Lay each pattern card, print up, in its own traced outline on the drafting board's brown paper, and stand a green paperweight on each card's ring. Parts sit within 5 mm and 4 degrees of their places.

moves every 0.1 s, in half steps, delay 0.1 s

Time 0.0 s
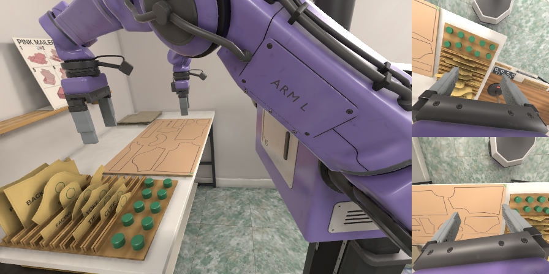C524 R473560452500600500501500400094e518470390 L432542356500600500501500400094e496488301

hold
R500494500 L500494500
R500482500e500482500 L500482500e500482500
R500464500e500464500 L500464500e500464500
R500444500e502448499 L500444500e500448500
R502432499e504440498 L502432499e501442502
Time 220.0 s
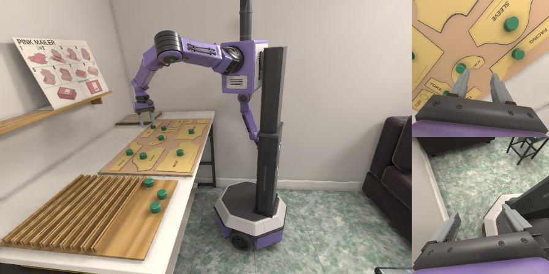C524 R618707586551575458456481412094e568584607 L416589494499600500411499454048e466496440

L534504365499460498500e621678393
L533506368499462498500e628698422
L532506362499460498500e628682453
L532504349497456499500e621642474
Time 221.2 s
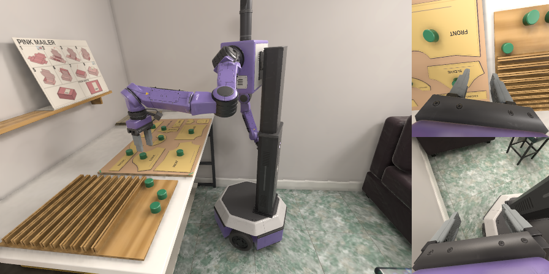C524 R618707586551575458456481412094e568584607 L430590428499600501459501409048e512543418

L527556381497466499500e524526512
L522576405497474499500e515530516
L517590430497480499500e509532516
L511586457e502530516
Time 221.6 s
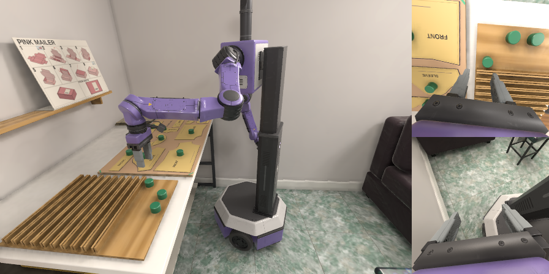C524 R618707586551575458456481412094e569584607 L433598410500600501474501403048e516547420

L507572475e501524513
L504548488e500516511
hold
hold
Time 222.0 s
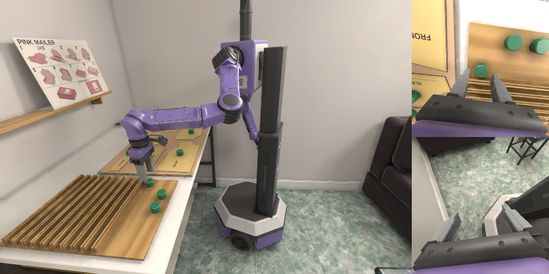C524 R618707586551575458456481412094e568584607 L434609406500600500478500402048e517551422

hold
hold
hold
L500518500
L498536501
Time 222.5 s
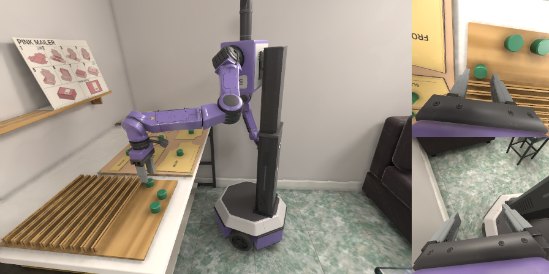C524 R618707586551575458456481412094e569584607 L434610406500600500478500402048e517552422

L500550500
L498548501
L500534500
hold
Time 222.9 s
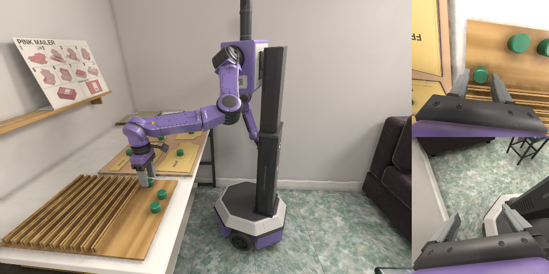C524 R618707586551575458456481412094e569584607 L434615406500600500478500402048e516553423

hold
L500502500500500500460
L500500500500500500460
L500500500500500500467
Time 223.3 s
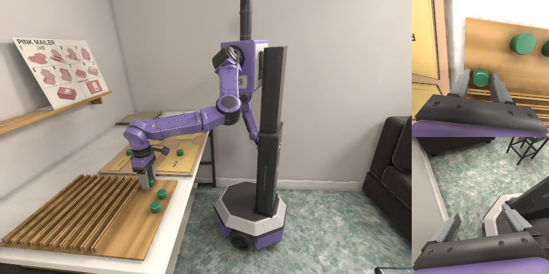C524 R618707586551575458456481412094e569584607 L434618406500600500478500402034e516553423

hold
Le500494496
Le500478485
Le498460475
Le496444469
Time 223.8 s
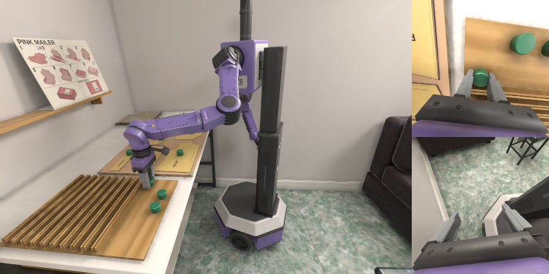C524 R618707586551575458456481412094e569584607 L434618406500600500478500402033e516552423

Le491436467
L500492500e492434471
L500472500e497444476
L500450511
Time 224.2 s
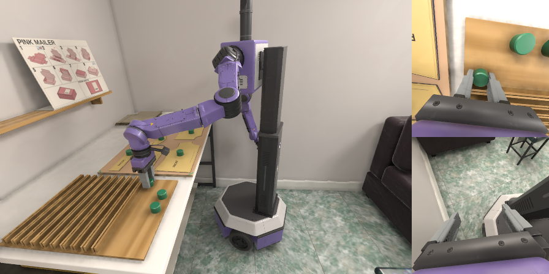C524 R618707586551575458456481412094e568584607 L434618406500600500478500402033e515543418

L502432532
L503430561
L505442597e514480492
L506462627e505488496
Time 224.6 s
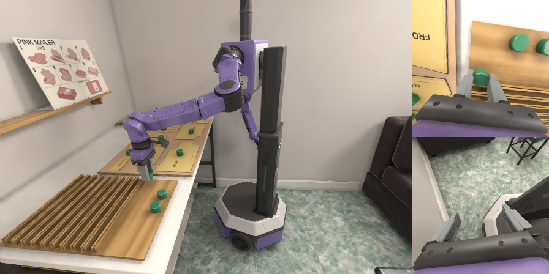C524 R618707586551575458456481412094e568584607 L434610409500600500478500402033e517537416

L507480646
L509490656
L509496660e471484497
L510498662e454482499
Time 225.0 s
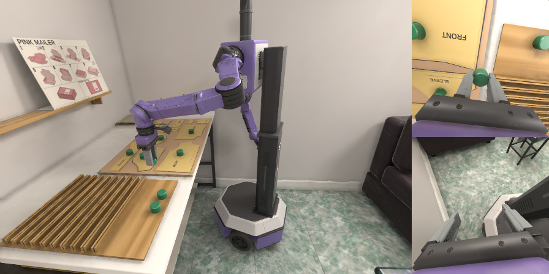C524 R618707586551575458456481412094e568584607 L435605429500600499478499402033e517535415

L510498662e441480503
L510498662
L510498662
L508498663
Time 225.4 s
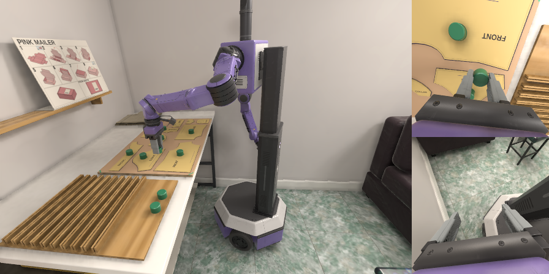C524 R618707586551575458456481412094e568584607 L437605453500600499478499402033e509532415

L508498663
L510498662
L509498660
L508498659
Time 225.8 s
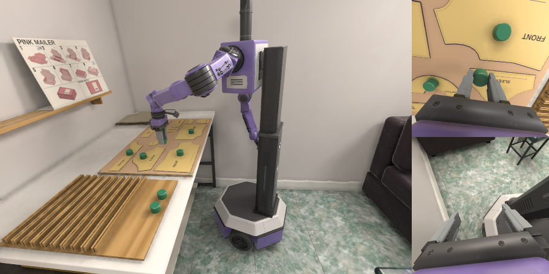C524 R618707586551575458456481412094e568584607 L438605478500600499478499402033e490522419

L508498659
L511498660
L510498662
L510498662
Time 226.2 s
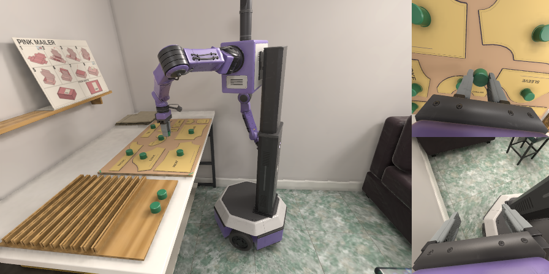C524 R618707586551575458456481412094e569584607 L439605501500600499478499402033e467506436

L509498665
L509498665e440484656
L509498665e454498653
L509498665e467506647
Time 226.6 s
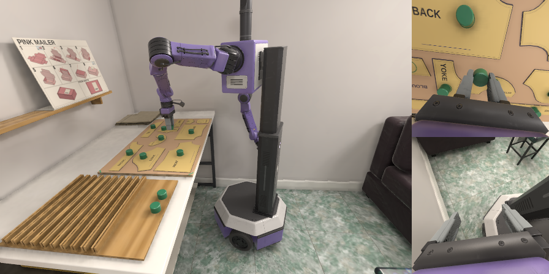C524 R618707586551575458456481412094e568584607 L440605525500600499478499402033e454500460

L508498663e479510645
L509500660e490516645
L508506652e498524634
L507518640e505536625
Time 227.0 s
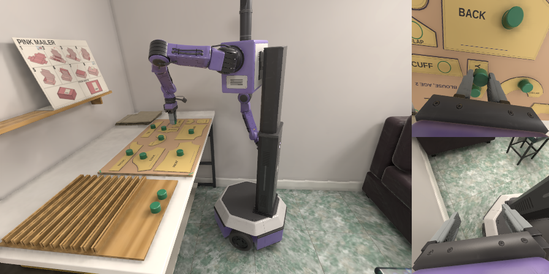C524 R618707586551575458456481412094e568584607 L442605549501600499478499402033e450501482

L504534617
L504546589
L501550556
L499542529
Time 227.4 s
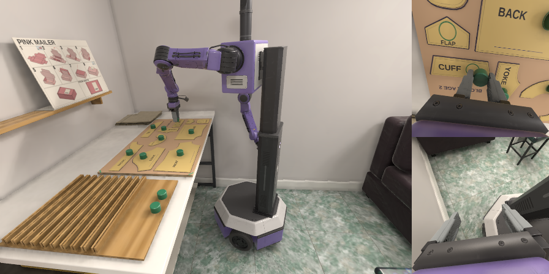C524 R618707586551575458456481412094e568584607 L443610569501600499478499402033e451507500

hold
L495510504
hold
hold
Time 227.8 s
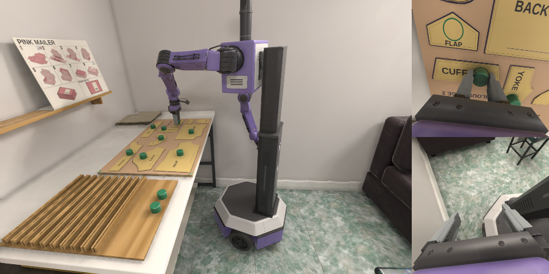C524 R618707586551575458456481412094e568584607 L443615572500600500478500402033e451511505

hold
L497504499
L497508499500500500515
L497510499
hold
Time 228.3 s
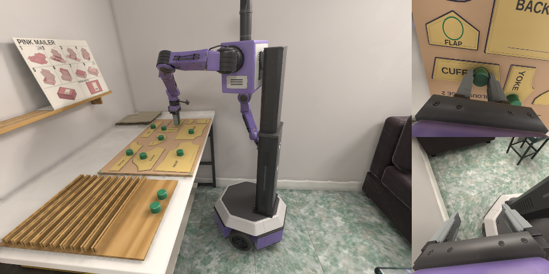C524 R618707586551575458456481412094e568584607 L443616572500600500478500402039e452512505

hold
L500496500
L500478500
L500454496e496472480
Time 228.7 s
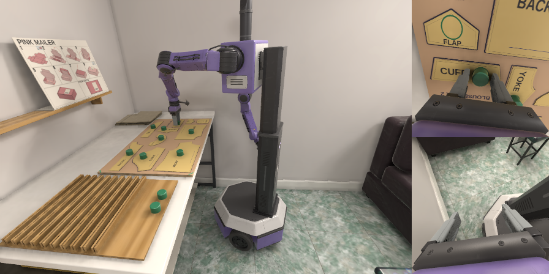C524 R618707586551575458456481412094e568584607 L443616572500600500478500402048e452512505

L500420485e494450464
L502394469e494432442
L502382441500502500500e495420418
L504388414500504500500e499420397
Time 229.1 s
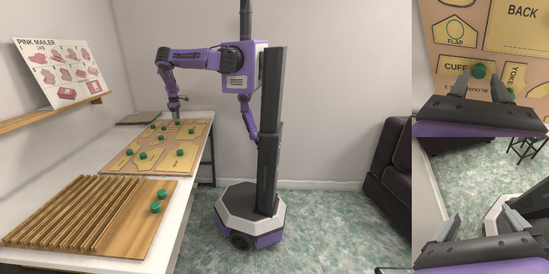C524 R618707586551575458456481412094e568584607 L443607571500600500478500402048e451506501

L503410386500506500500e504434371
L503436365499508498500e510452360
L504462351499508498500e517472351
L506480344499508498500e526488347
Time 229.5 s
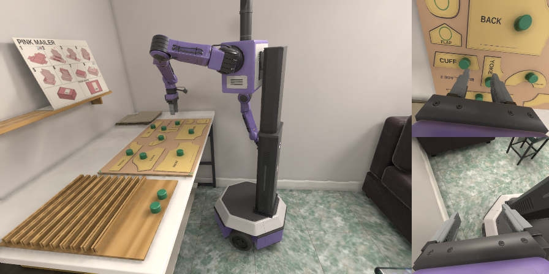C524 R618707586551575458456481412094e568584607 L443592556499600501476500403048e451495483

L507492342497508499500e536504345
L509498341497508499500e549520340
L509500341497508499500
L508500339497508499500
